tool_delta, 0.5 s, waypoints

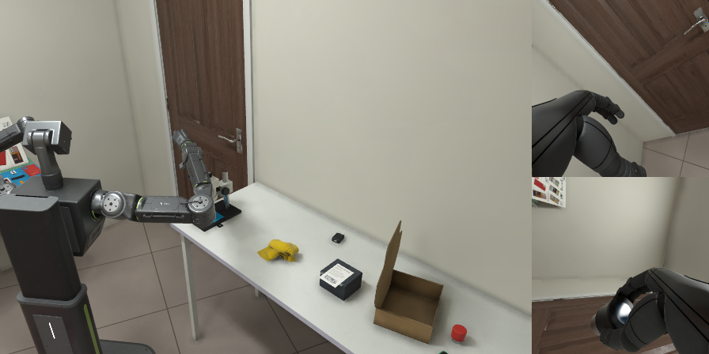R -369 736 1738, 8 33 94, -77 -58 27, 33, tips 14 15 104, 20 60 105, 5 60 105, -9 36 47, -18 35 43. L -925 773 1783, 11 94 32, -27 34 -90, 64, tips 12 -1 105, 20 -78 105, 5 -78 106, -8 -33 55, -18 -33 49. Base. Camera 1156, 0 47 88, 100 0 0

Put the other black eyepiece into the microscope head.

R567526485503525461485t501521495i499490498m500490497r500500500l500499500 L500500500500500500501t500500500i500500500m500500500l500500500 B500500500
